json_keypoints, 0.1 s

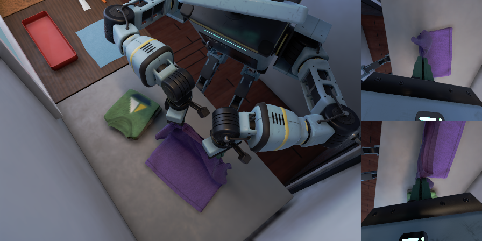R 504 25 988, 2 9 -100, 97 23 4, 3. L 533 191 983, 1 9 -100, 86 -50 -4, 2. Base. Camera 847 218 1827, -37 -21 -90, -54 84 2
{"right": {"points": [501.9, 15.0, 1107.5, 492.5, 22.7, 987.5, 514.8, 28.1, 988.3]}, "left": {"points": [532.1, 181.1, 1102.6, 542.6, 185.8, 982.6, 523.3, 197.1, 983.5]}, "base": [0.0, 0.0, 0.000]}

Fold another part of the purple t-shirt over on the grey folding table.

{"right": {"points": [501.8, 14.8, 1107.5, 492.6, 22.7, 987.6, 514.5, 27.9, 988.3]}, "left": {"points": [532.0, 181.2, 1102.5, 542.9, 185.8, 982.5, 522.9, 197.5, 983.4]}, "base": [0.0, 0.2, 0.000]}
